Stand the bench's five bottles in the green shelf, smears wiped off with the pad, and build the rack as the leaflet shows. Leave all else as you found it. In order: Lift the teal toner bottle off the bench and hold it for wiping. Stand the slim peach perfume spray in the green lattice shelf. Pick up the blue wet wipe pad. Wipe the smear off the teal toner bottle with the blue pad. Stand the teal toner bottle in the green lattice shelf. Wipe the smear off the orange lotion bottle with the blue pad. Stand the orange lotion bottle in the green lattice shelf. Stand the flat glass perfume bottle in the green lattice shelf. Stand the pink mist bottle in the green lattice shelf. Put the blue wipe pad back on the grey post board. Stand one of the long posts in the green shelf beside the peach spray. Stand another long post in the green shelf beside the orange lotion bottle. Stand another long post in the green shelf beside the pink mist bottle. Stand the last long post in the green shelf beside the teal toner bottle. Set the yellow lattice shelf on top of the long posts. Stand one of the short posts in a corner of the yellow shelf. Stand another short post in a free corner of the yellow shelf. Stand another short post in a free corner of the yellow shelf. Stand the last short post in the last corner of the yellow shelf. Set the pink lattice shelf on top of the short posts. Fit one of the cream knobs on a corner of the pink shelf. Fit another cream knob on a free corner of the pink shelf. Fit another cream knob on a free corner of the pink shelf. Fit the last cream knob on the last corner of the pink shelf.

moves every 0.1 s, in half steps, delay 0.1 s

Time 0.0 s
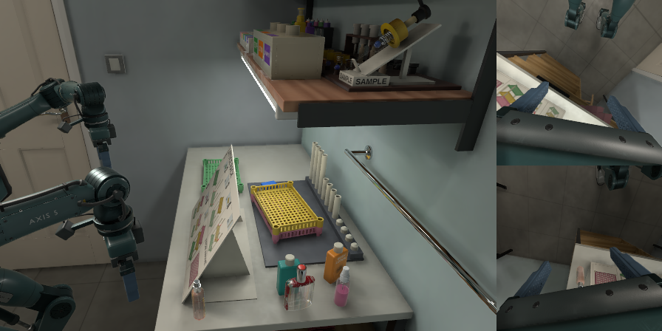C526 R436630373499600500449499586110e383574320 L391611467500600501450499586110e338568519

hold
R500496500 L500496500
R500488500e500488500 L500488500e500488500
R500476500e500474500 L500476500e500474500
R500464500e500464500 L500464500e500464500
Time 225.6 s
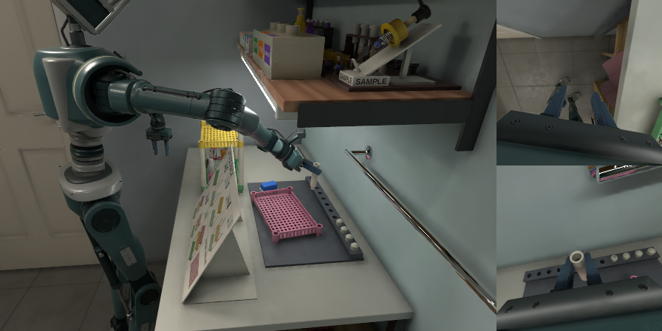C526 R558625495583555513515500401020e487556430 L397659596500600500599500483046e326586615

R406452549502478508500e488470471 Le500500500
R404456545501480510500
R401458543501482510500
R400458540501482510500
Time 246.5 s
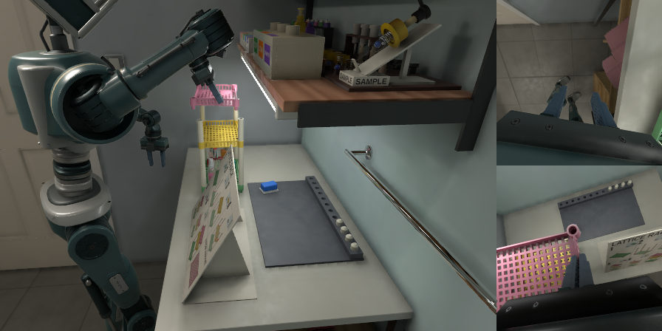C526 R476576523547588503508499400003e479516452 L400659566500600500599500483046e329586584

R512520534
R505510518
hold
hold
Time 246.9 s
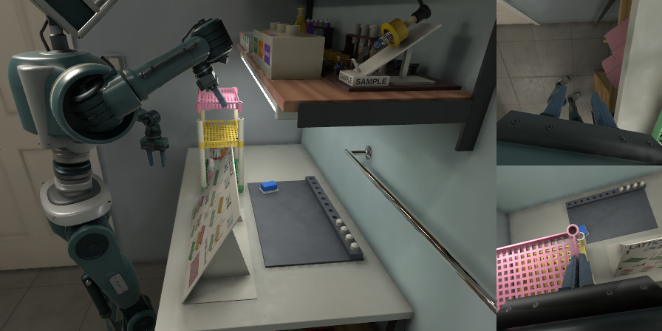C526 R478581531549587505511500401003e478520459 L400659566500600500599500483046e329586584

hold
R501500498501500498500
hold
R502506494503500499500
R505520484
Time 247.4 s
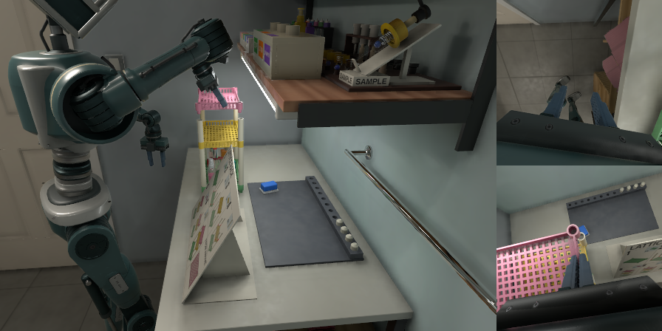C526 R478581531550587506512500401003e478520459 L400659566500600500599500483046e329586584

R506528483
R504524491497500501500
R501516498496500500500
R499514502496500500500
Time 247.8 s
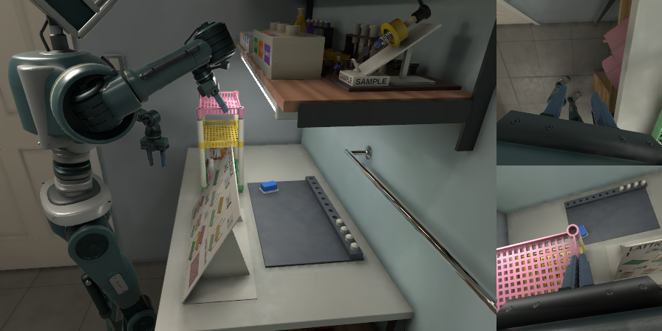C526 R480586529550587506512500401003e480522457 L400659566500600500599500483046e329586584

R498510499
R500508500
R500504500
R500502500498500499500
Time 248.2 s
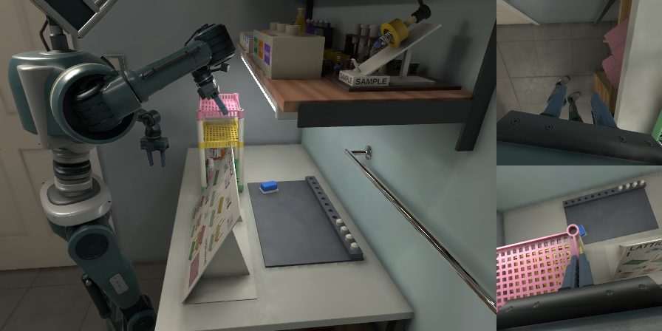C526 R479588529550587505512499401003e479523458 L400659566500600500599500483046e329586584

hold
R500504500
R500512500
R500518500496500500500
R498522499
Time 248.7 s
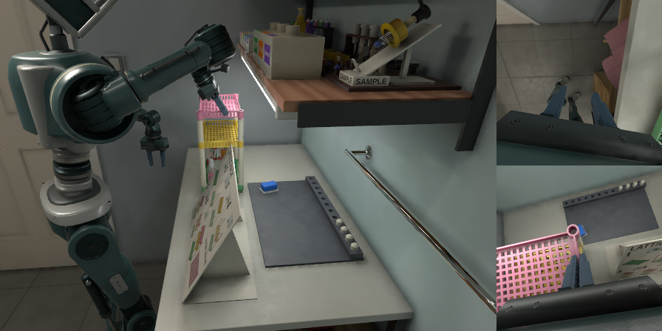C526 R479589529550587504511498401003e479524459 L400659566500600500599500483046e329586584

R500516500496498500500
hold
hold
R500506500503500499500
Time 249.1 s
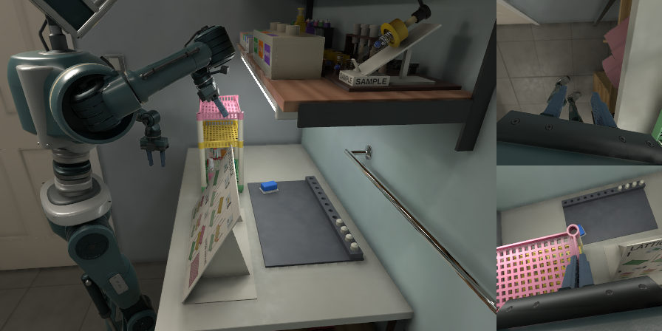C526 R479590529550586503511497401003e479524459 L400659566500600500599500483046e329586584

R500500500509500501500
R502498501
R502498501503498502519
hold
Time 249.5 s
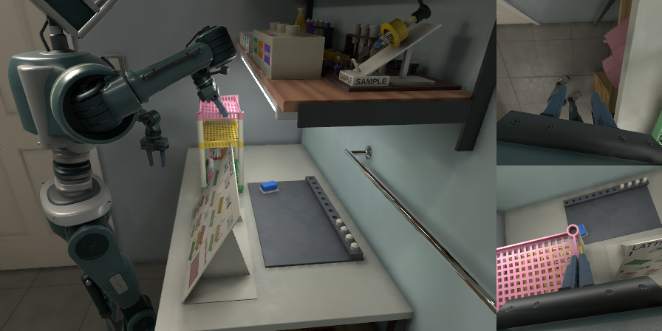C526 R479589529550587507512501401009e480524457 L400659566500600500599500483046e329586584

hold
R500500500500500500500
hold
hold
R497484501e494486498
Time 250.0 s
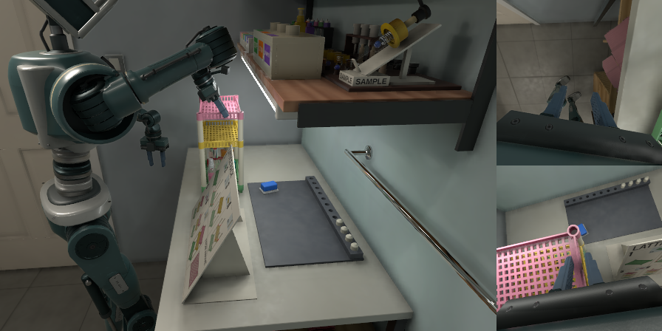C526 R479589529549587507512501401022e480524457 L400659566500600500599500483046e329586584

R494464498
R489432498
R487416491499502497509
R495444456501508487500
